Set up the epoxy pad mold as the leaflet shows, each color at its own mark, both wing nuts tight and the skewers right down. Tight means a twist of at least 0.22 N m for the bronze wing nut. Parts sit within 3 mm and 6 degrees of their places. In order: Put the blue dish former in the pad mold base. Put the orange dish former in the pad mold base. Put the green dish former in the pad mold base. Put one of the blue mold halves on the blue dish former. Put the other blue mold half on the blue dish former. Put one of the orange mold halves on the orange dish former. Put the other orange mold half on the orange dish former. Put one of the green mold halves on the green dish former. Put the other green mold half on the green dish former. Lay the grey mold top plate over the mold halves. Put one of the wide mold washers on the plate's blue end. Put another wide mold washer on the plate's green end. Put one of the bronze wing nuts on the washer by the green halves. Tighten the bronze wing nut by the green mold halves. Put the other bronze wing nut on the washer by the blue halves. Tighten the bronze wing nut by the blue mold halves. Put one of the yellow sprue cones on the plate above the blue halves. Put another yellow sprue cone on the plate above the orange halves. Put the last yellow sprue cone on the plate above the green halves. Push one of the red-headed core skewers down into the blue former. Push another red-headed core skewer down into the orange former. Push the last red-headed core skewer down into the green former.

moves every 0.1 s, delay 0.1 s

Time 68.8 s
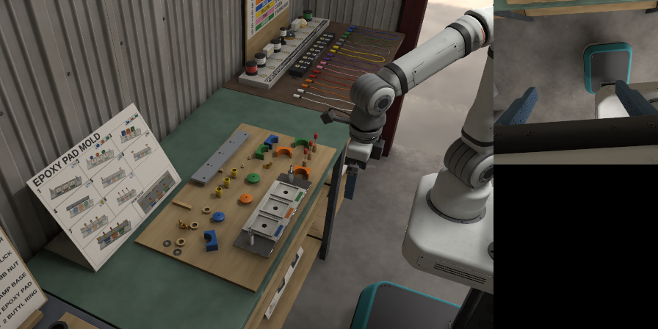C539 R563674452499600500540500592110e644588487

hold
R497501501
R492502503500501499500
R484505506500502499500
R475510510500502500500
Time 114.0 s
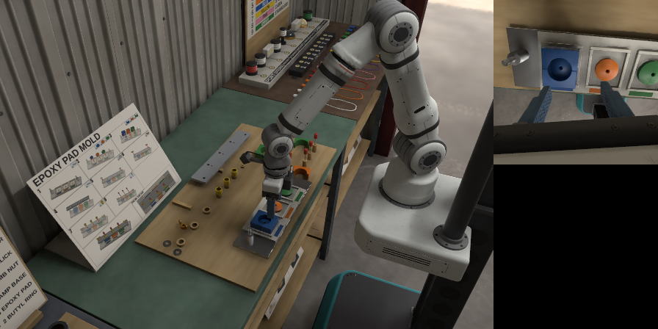C539 R521722488500600500508500600070e583595498

R523499554500461500500
R523500554500461500500
R523500553501460500500
R523500553501460500500
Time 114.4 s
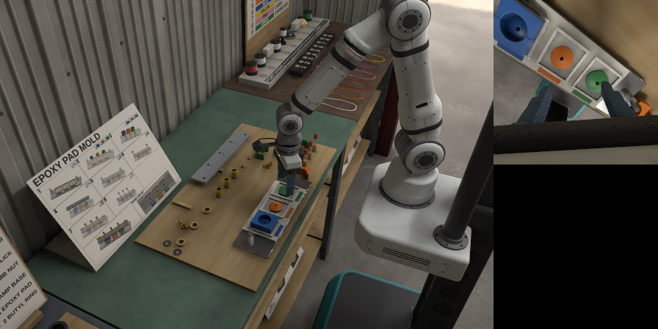C539 R530721510499600499454501589070e591592506

R524501553501461500500
R523505553500461500500
R522510551501463500500
R518519542501470500500
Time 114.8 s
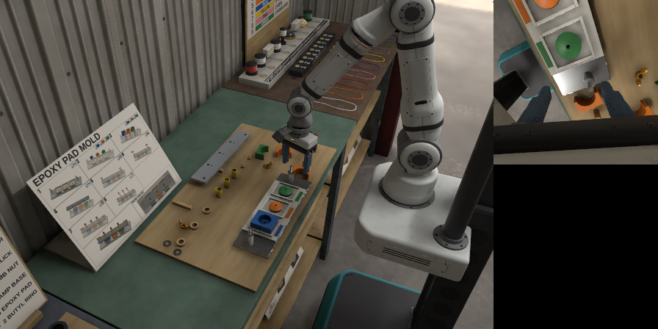C539 R538722529500600499417500556070e594591513

R513526530501478500500
R506525517501487500500
R502518508
R501509502501499500500
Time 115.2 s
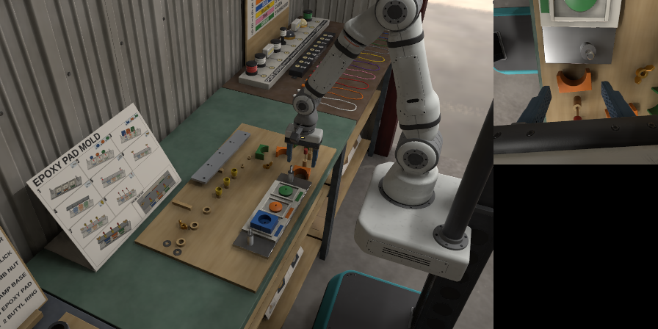C539 R543732540500600499405500532070e587594520

hold
hold
hold
R501504500
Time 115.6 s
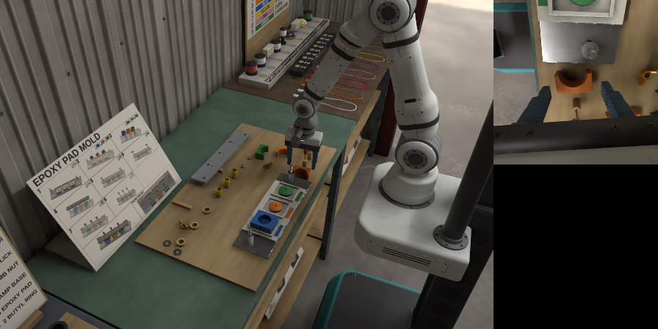C539 R543733540500600500405500531070e586595520

R502509500
R501513500
R500514500
R500511500
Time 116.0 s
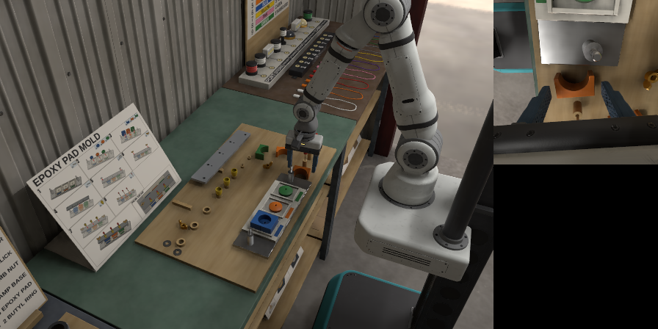C539 R543738540500600500405500532070e582597522

R501507500
hold
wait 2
R500500500500500500480
hold
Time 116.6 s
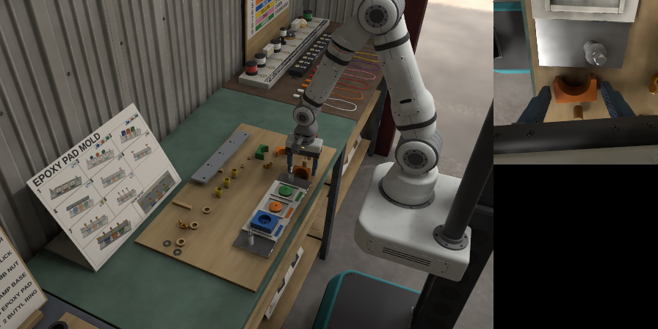C539 R543740540500600500405500532070e580597523

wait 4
R500499500500500500494
hold
hold
hold
